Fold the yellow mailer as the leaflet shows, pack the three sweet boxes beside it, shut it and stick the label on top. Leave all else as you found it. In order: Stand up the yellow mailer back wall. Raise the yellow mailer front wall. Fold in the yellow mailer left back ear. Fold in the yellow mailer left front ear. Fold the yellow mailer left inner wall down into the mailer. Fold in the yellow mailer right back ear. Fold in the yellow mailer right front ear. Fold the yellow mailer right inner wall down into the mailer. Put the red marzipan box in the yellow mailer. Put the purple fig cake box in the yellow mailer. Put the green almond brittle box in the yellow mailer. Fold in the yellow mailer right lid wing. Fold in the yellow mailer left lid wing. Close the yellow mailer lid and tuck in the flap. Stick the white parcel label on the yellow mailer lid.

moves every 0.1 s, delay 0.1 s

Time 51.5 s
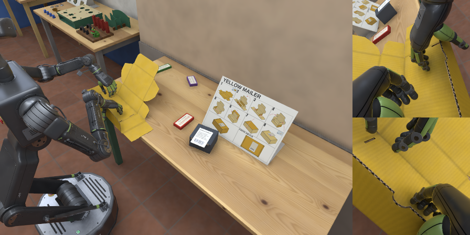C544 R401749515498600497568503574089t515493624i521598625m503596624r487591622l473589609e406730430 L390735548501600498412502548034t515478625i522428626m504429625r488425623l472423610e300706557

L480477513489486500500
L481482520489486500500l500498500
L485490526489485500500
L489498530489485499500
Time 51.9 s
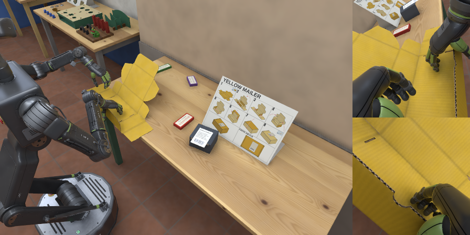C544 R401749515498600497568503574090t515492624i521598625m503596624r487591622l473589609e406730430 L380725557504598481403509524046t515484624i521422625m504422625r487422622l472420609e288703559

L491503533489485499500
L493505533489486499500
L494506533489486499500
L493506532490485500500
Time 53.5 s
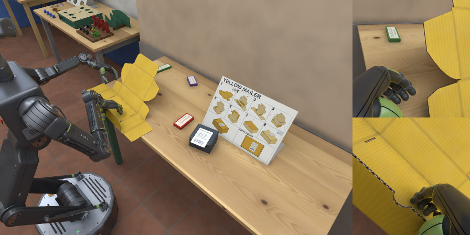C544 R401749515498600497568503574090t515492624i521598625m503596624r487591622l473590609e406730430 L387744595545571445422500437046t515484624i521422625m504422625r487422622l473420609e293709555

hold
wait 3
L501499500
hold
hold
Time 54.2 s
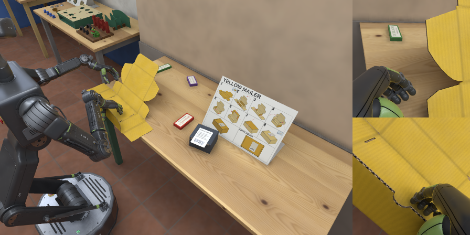C544 R401749515498600497568503574090t515492624i521598625m503596624r487591622l473590609e406730430 L388745596546571446424500436047t515484624i521422625m504422625r487422622l473420609e294710554

hold
L507504489
L515508479
L518509475e501507494
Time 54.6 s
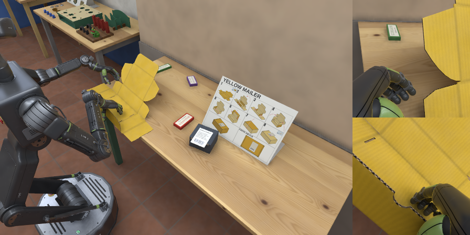C544 R401749515499600497568503573090t515492624i521598625m503596624r487591622l473590609e406730430 L390746593545571446423500436047t515484624i521422625m504422625r487422622l473420609e294711554

L515508476
L501502481502501500500
L486494487503502499500
L478491491503503498500
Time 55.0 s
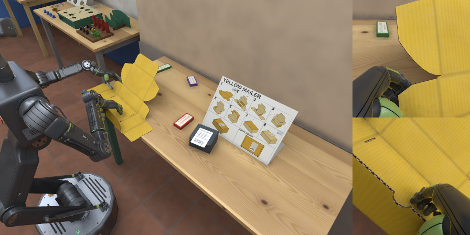C544 R401749515498600497568503574090t515492624i521598625m503596624r487591622l473591609e406730430 L391748583545572447423502437047t515484624i521422625m504422625r487422622l473420609e290714551

L479492490503504498500
L483492487504506498500
L488491484506507497500i499501500
L489492482508508497500
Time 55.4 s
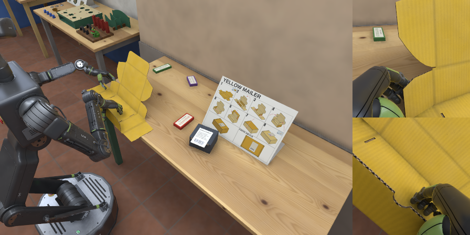C544 R401749515498600497568503573090t515492624i521598625m503596624r487591622l473591609e406730430 L384745579544573448419508442047t515484624i521421625m504422625r487422622l473420609e282714550

L491492481508508497500i500502500
L496493481507505501500
L501494480508502505500i501503500
L503495480508500506500
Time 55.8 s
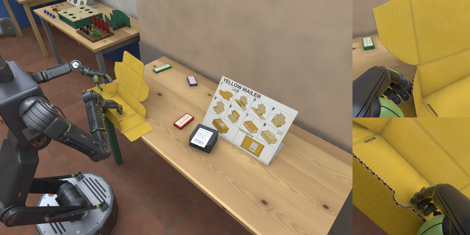C544 R401749515498600497568503573090t515492624i521598625m503596624r487591622l473591609e406730430 L381742571540579454414514451047t515484624i520421625m504422625r487422622l473420609e276713549

L505496479508499507500i501503500
L511499476508496509500
L517501474508493510500
L522504478506491510500
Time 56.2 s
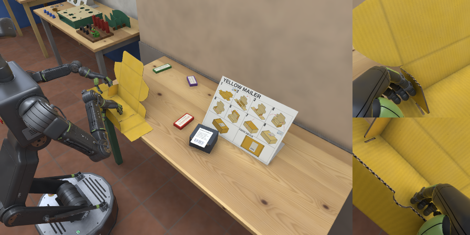C544 R400749515499600497568503573090t515492624i521598625m503596624r487591622l473591609e406730430 L385742560529590467415509448046t515484624i521424625m504422625r487422622l473420609e278713550

L523506483505490508500
R499510497 L514504490503493505500i500499500
L504501498501498501500
L495496509498504497500i500498500
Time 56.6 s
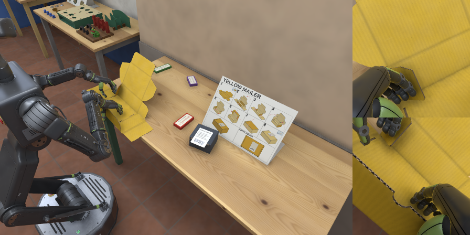C544 R401749515498600497568503574090t515492624i521599625m503596624r487591622l473591608e406730430 L391743556525593474420505441045t515484624i521424625m504422625r487422622l473420609e286717548

L488492518496509494500
L486488523495510492500
L487489522495509492500i500498500
L493493513497506495500
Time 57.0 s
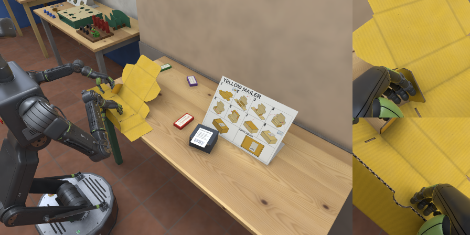C544 R400749515499600497568503574090t515492624i521599625m503596624r487591622l473591608e406730430 L386740564530589465414510450046t515484624i521423625m504422625r487422622l473420609e280713551

L498497505i500499500
hold
hold
hold
hold
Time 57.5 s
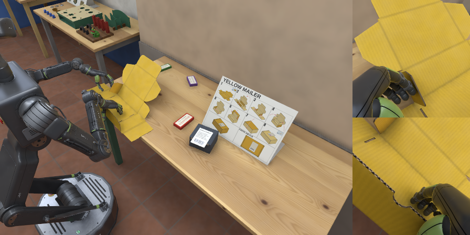C544 R401749515499600497568503574090t515492624i521599625m503596624r487591622l473591608e406730430 L385738566532587463413512453047t515484624i521422625m504422625r487422622l473420609e278711552

L501500499
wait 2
L487483495497498500500t500512500i500487500m500488500r500488500l500489499
L472467491494496499500t500513500i500484500m500487500r500487500l500488499
L461469488493496499500i500488500
L455480484493496499500i500497500l500497499
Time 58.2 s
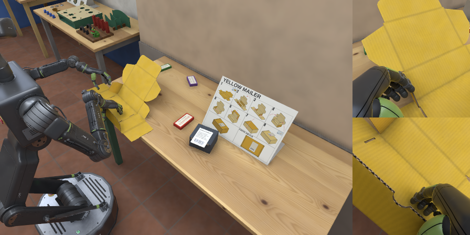C544 R401749515498600497568503574090t515492624i521598625m503596624r487591622l473591608e406730430 L379731564534585460414510450065t515492625i521412626m504413626r487412622l472410609e271707553

L453489481493496499500i500501500
L454495480493497499500i500502500e444451491
L465498484494498499500e458449495
L479499490496498499500
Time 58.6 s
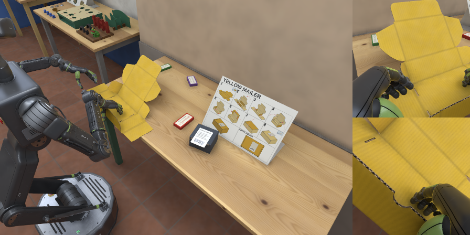C544 R400749515499600497568503573091t515492624i521599625m503597624r487591622l473591608e406730430 L357724555538580454418507443073t515497624i521409626m504410625r487409622l473409609e243687549

L485499493497499500500
L486499493497499500500e486476495
L486499493498499500500e487489490
R499510497 L486500493498499500500
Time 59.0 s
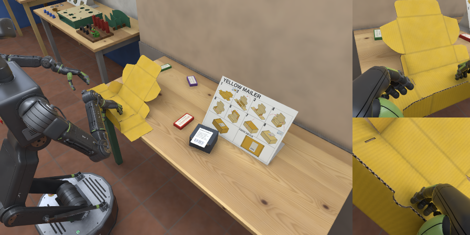C544 R400749515499600497568503574091t515492624i521599625m503597624r487591622l473591608e406730430 L350724552540578452419506441072t515497624i521409626m504410625r487409622l473409609e237677546

L486512490496498500500e486525474
L487528485495497499500
L495541484494497498500
L505547487493496499500
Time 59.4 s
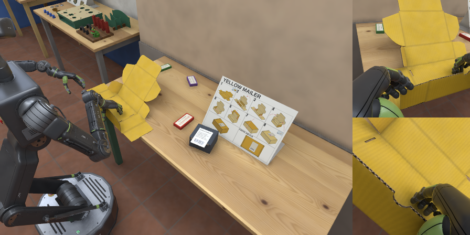C544 R400749515499600497568503574091t515492624i521599625m503597624r487591622l473591608e406730429 L344732546543574449421503438072t515497624i521409626m504410625r487409622l473409609e232687536

L515534501
L521514517500499501500
L522503520502500502500
L521500513503500503500
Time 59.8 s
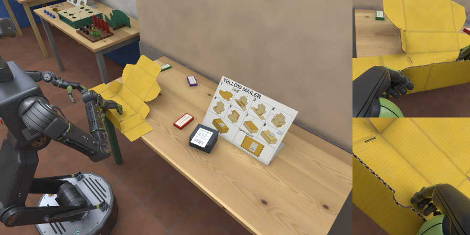C544 R400749515499600497568503574091t515492624i521599625m503597624r487591622l473591608e406730429 L349744548545571447423500436072t515497624i521409626m504410625r487409622l473409609e238696537

L521499507504499503500
L521498505504499503500m500498500
L519497501505500504500
L518495497507500506500i500497500
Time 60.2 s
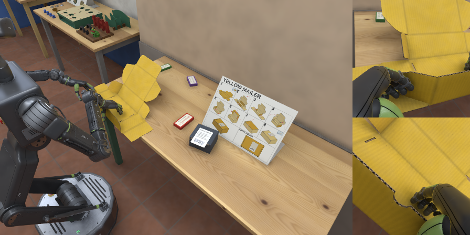C544 R400749515499600497568503574091t515492624i521599625m503597624r487591622l473591608e406730429 L357744552542576450424500435071t515497624i521412626m504410625r487409622l473409609e246703540

L518494494508500507500i500496500
L519494493508500507500
L519494487508501508500i501496499
L520494479507502510500
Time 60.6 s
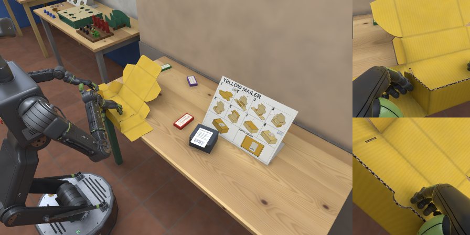C544 R400749515499600497568503573092t515492624i521599625m503598624r487591622l473591608e406730429 L365742549532586460423499436072t515497624i519412626m504409625r487409622l473409609e258711543

L516494474506502510500i503496499
L510495471505503509500i503497500
L504497478503502506500
L501499490i502500500
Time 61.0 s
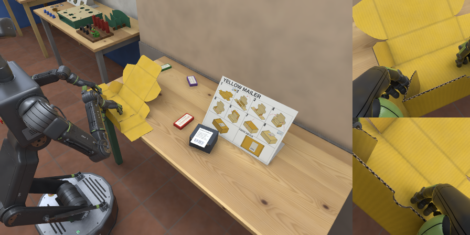C544 R400749515499600497568503574092t515492624i521599625m503598624r487591622l473591608e406730429 L370741540520592466422494437074t515497624i521407625m504409625r487409622l473409609e268716544

Li501502500
hold
Li500503501
L500500496499501501500i500503501
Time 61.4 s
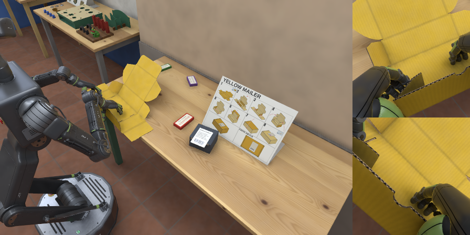C544 R400749515499600497568503573092t515492624i521599625m503598624r487591622l473591608e406730430 L370741538518593467422493438074t515497624i522406625m504409625r487409622l473409609e270717544

L497499489498502502500i500504501
L495499485498502503500
L494499487498501503500i499503500
L496499492i499503500
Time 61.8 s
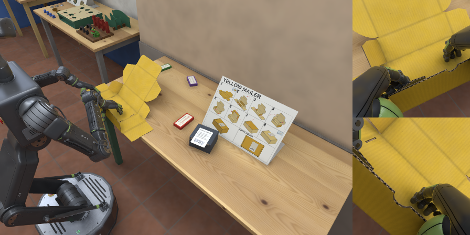C544 R400749515499600497568503573092t515492624i521599625m503598624r487591622l473591608e406730430 L368740534515592464421489439073t515497624i522408626m504409625r487409622l473409608e270717543

L498500496499501501500m500501500
L502496502500501500500i500507501m500503500
L508488513502499498500i500508501
L510477520503498497500t500511500i500496502m500490500r500489500l500492497
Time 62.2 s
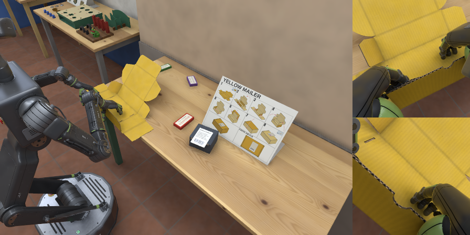C544 R400749515499600498568503574092t515491624i521599625m503597624r487591622l473591608e406730429 L367740533514592463421488440075t515497624i521406625m504408625r487409622l473409608e270716544

L507468518t500515499i500486499m500484500r500484500l499488494
L500465518500500497500i500486497
L491472523500499493500
L481483529499498490500l499495497
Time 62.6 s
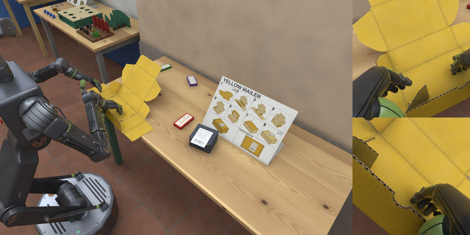C544 R400749515499600498568503574091t515492624i521598625m503597624r487591622l473591608e406730429 L369725542520592466422494438096t515511623i521399626m504394626r487393622l473400605e270710549

L473496530498498487500
L470504531499497484500e439480475
L470507531499497483500e446482470
L470508530499497484500e457486469
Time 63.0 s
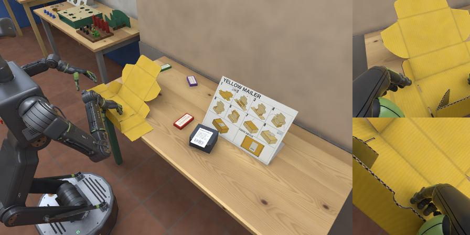C544 R400749515499600498568503574091t515492624i521598625m503597624r487591622l473591608e406730429 L359723554538586466424508435096t515512623i521399626m504393625r487393622l472399604e251703544

L470508531499497484500e469494468
L473511530499497484500e483510467
L476517531499497484500e498528466
L480522530499497484500
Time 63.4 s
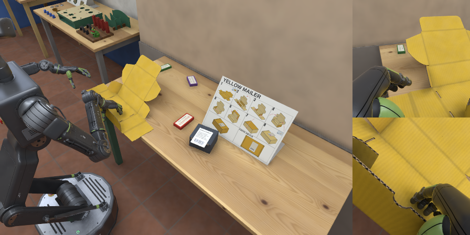C544 R400749515499600498568503574091t515492624i521599625m503597624r487591622l473591608e406730429 L345727570562572468433527431096t515512623i521399626m504393625r487393622l472399604e237706526

L485525528500497483500
L489529526500498483500
L491530524500498484500
L495532522500498486500
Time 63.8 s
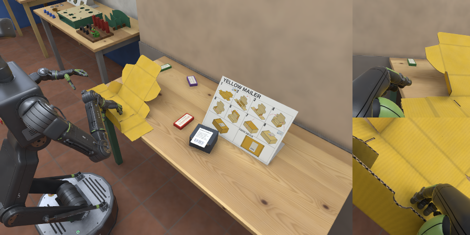C544 R400749515499600498568503574091t515492624i521599625m503597624r487591622l473591608e406730429 L338737581578556471444540428096t515512623i521399626m504393625r487393622l472399604e247720517

L501536518500499492500
L505531512
L504515505
L502504501500499501500
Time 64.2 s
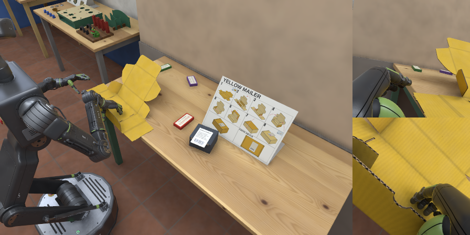C544 R400749515499600498568503574091t515492624i521598625m503597624r487591622l473591608e406730429 L337751588585544472451547427096t515512623i521399626m504393625r487393622l472399604e261729517

hold
hold
hold
hold
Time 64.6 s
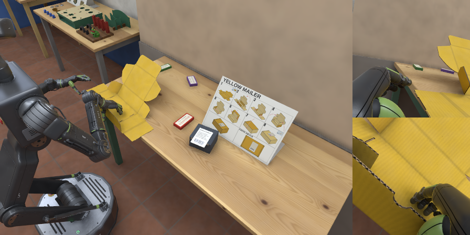C544 R400749515499600498568503574091t515492624i521598625m503597624r487591622l473591608e406730429 L338752588585545473452547426096t515512623i521399626m504393625r487393622l472399604e262730517

L501499501
hold
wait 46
R500510497 B500501499
R501510496496499503500 L501500498 B500504497
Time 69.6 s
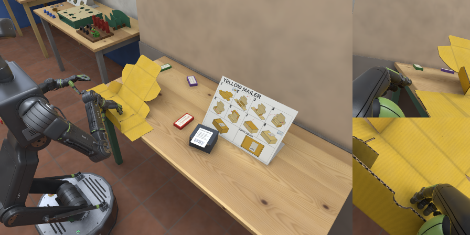C544 R400749515499600498568503574091t515492624i521598625m503597624r487591622l473591608e406730429 L338752589585545473451547426096t515512623i521399626m504393625r487393622l472399604e262729517

R502510495 L501500495500499500500 B500507495
R502510494496499503500 L500500493 B501509493
R503510493496498503500 L500500492500498500500 B501511492
R504510493496498503500 L501500492500498500500 B501513491
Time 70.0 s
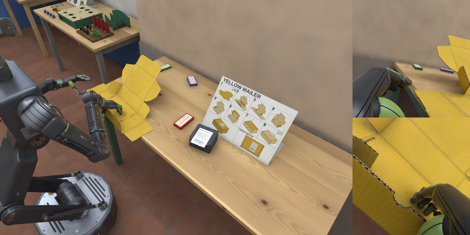C544 R400749515499600498568502574091t515492624i522599625m504597624r487591622l473591608e405730429 L338752589585545472451547427096t515512623i521399626m504393625r487393622l472399604e260730518

R504510492496498503500 L500500490500498500500 B501514490
R504510492496498503500 L500499491500498500500 B501514490
R504510493496498503500 L500500492500498500500 B501513491
R503510494496498503500 L501499493 B501510492
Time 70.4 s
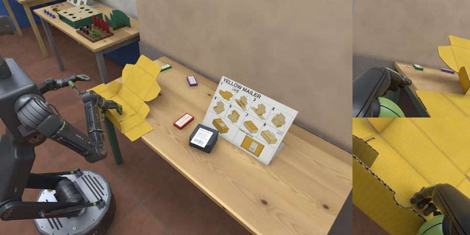C544 R400750515499600498568502573091t515492624i521598625m503597624r487591622l473591608e402730428 L337752589585545473451547426096t515512623i521399626m504393625r487393622l472399604e257731519

R502510495 L501500494500499500500 B500508494
R501510495496499504500 L502499496 B500505497
R500510496
hold
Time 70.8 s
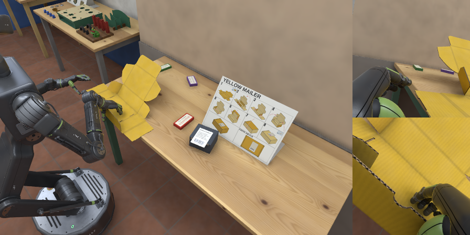C544 R400750515499600498568502573091t515492624i521599625m503598624r487591622l473591608e400729427 L337752589585545473451547427096t515512623i521399626m504393625r487393622l472399604e255731520

hold
R501500500500500500500
hold
R502501500 L505499500
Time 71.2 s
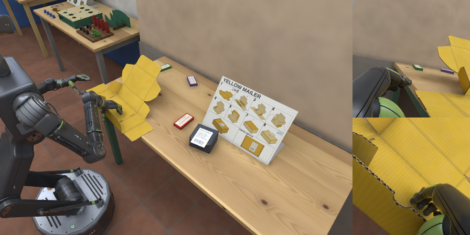C544 R401749515500600499568501574089t515492624i521597625m504595625r487591622l473591608e400729427 L338752589585545472451547427096t515512623i521399626m504393625r487393622l472399604e255731520

Rt500502500i500503500m500505500r500509500l500507497 L515498499500499500500
R501502498m500506500 L524498498
Rt500502500m500507500r500508500l500507497 L527499498500499500500
Rm500507500l499505498 L524496497
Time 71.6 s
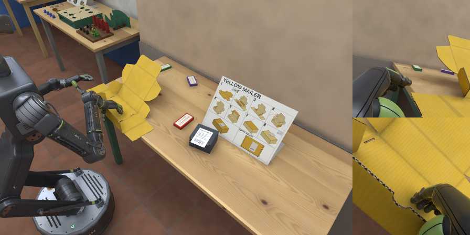C544 R401749515499600499568501574090t515494624i521600625m504597625r487599622l473596606e400729427 L345752589585545473452547426096t515512623i521399626m504393625r487393622l472399604e257732521

Rm499506501 L514488497
L505482498500499501500
L502479497t501500500
L509482501499500502500
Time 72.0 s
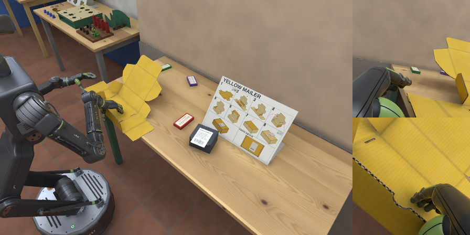C544 R401749515499600499568501574092t515494624i521600625m504602625r487600622l472599605e400729427 L350746588585545474452547425096t514512623i521399626m504393625r487393622l472399604e257731522

L525490514497501507500t502500500e499488536
L539497525495501512500
Rm501498500 L542501529495501514500
Rt500499500m501496501 L537498525496501513500
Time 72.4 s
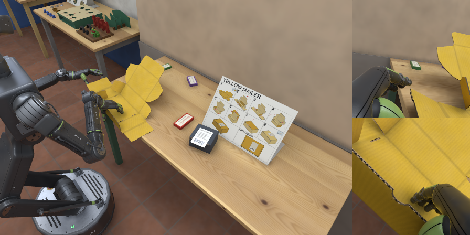C544 R401749515500600499568501573094t515494624i521600625m503606625r487600622l472599605e400729427 L362744595579554470446537424096t515513623i521399626m504393625r487393622l472399604e258727536

Rm501494501 L526491511496502508500
Rm502493501 L519485499495503503500
Rm502493501 L517484494494504502500t501499500
Rt499500500m501492501 L516485493493504501500
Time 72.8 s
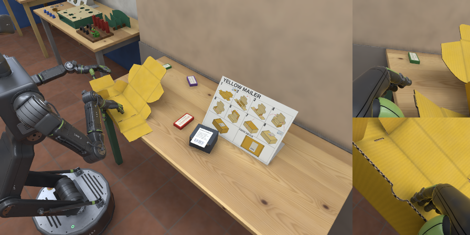C544 R401749515500600499568501573094t515493624i521600625m504605625r487600622l472599605e401729427 L373740599572558462439525425096t515513623i521399626m504393625r487393622l472399604e266720551

Rm501492501 L516488492491505500500
Rt499501500m501491501 L515490491490505500500
L515491490489505500500t501499500
Rm500492501 L514492490489504500500t502498500
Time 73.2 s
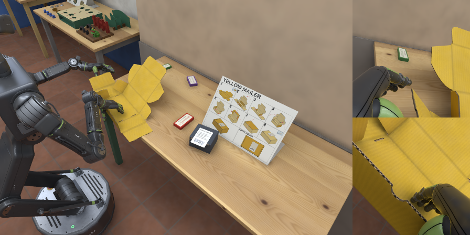C544 R401749515500600499568501573092t514494624i521600625m505601625r487600622l472599605e400729427 L380735595568551447433513427096t515512623i521399626m504393625r487393622l472399604e273718556

R499502498m500493501 L511497492488503503500t502497501
Rt500500501 L508500493488503506500t502497501
L507502493488503506500t503497501
Rt501500500m500493501 L506502493487503506500
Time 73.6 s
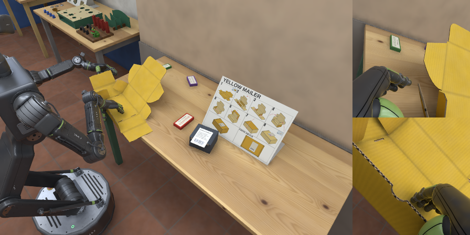C544 R401749515500600499568501573092t514493624i521600625m505600625r487600622l472599605e400729427 L384735592563544436430498429096t515510623i521399626m504393625r487393622l472399604e278717559

Rt501500500 L506502492487503507500
L508503493488503507500t502499500
Rm499493501 L510503495488503506500
L512503496487504506500
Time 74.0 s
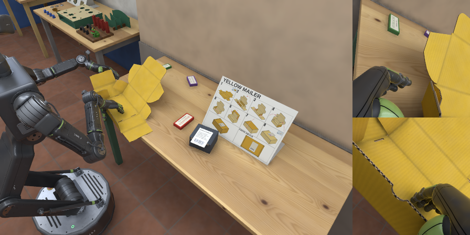C544 R401749515500600499568501574092t515493624i521600625m505600625r487600622l472599605e400729427 L387736589556536425428477435096t516509623i521399626m504393625r487393622l472399604e283715561

L512503496487505506500t501499500
Rm499494501 L512503495487505506500
L512503495487505506500
L512501493489506505500t501499501
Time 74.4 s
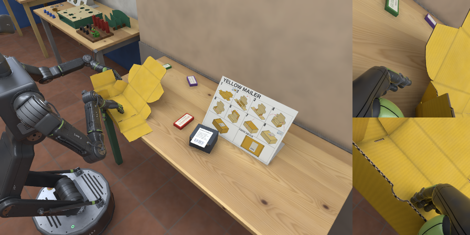C544 R401749515500600499568501574092t515493624i521600625m504599625r487600622l472599605e401729427 L392738588548523415426458447096t516509623i521399626m504393625r487393622l472399604e294713564

L512499490493507502500
Rt500501500 L510498489496507500500
Rm500495501 L505498493498504500500t502499500
hold
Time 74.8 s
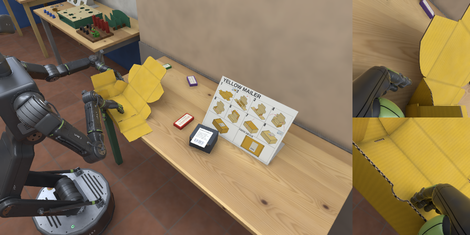C544 R401749515500600499568501574091t515494624i521600625m504599625r487600622l472599605e400729427 L396738584538514409422452460096t516509623i521398626m504393625r487393622l472398604e306709564

hold
Rm500496501 Lt501499500
hold
L500498497
Rm500497501 Lt501499500
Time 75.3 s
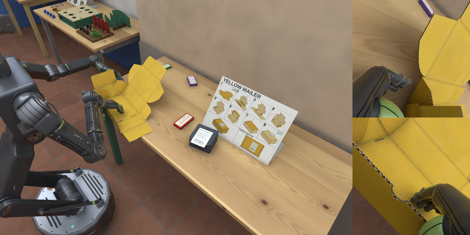C544 R401749515500600499568501574090t515494624i521600625m504599625r487600622l472600605e400729427 L396738584538514409422452460096t516509623i521398626m504393625r487393622l472398604e306709564

Rt500499500
Lt500499501
hold
hold
Rm500498501 L505498493499504499500t500500499
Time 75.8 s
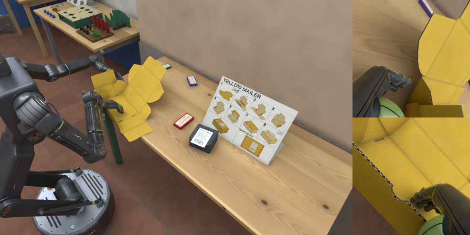C544 R401749515500600499568501574092t515493624i521600625m504599625r487600622l472599605e400729427 L396738584538514409422451460096t516508624i521398625m504393625r487393622l472398604e306709564

L509497487498508498500
L509495483500511495500
L505493481503511492500
L498493482504507492500
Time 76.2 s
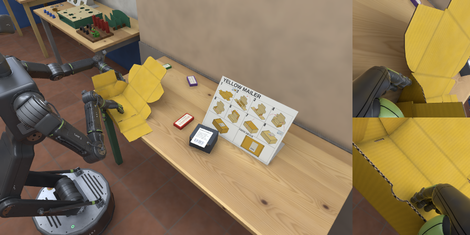C544 R401749515500600499568501574092t515493624i521600625m504599626r487600622l472599605e400729427 L398736578527511404415456471096t516508622i521398625m504393625r487393622l472398603e313706564

Rt500501500m500499501 L491494485505503494500i501496499
Rt500501501 L488495485505501495500
L487496485504501495500
Rm501499500 L487498486503500497500l500498499e475510497
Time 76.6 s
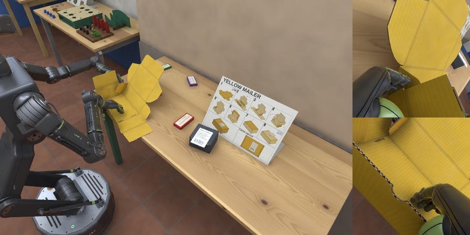C544 R401749515500600499568501573091t515494624i521600625m504599626r487600622l472599605e400729427 L395734572524516404410466472096t515508622i521395624m504393625r487393622l472397603e307711562

L487499486501499499500
Rm501501500 L486499486500498500500r500503500
Rm500502501 L487499486500497500500
Rm500504501 L492499489501494501500r500504501
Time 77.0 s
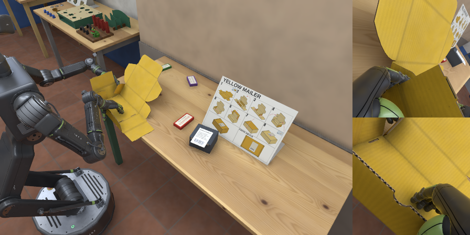C544 R401749515500600499568501574090t515494625i521600625m504597625r487600622l472600605e400729427 L389734567526518405410469469096t515508622i521394624m504393625r488391621l472396602e296716561

L499499492501491502500r500504501
Rm500505501 L502499493501490502500
L503500493501489502500r500505502
Rm500505500 L503500494502489502500
